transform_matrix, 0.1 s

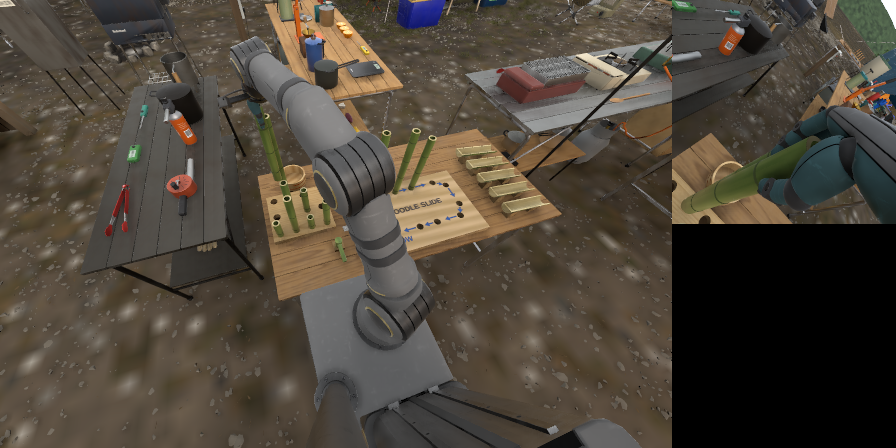R 605 173 434, 3 1 -100, 99 10 3, 21, tips 13 23 104, 18 56 105, 3 56 105. Base. Head -17 59. Camera 5 139 817, 50 -15 -86, -29 -96 0
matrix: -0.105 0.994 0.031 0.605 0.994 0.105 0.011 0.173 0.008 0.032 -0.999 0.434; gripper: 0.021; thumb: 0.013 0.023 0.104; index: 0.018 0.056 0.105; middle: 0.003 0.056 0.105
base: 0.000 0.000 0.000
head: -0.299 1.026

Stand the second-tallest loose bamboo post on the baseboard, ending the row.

matrix: -0.093 0.995 0.040 0.605 0.996 0.093 0.011 0.123 0.007 0.041 -0.999 0.421; gripper: 0.006; thumb: 0.014 0.038 0.099; index: 0.017 0.046 0.102; middle: 0.003 0.050 0.103
head: -0.296 1.027
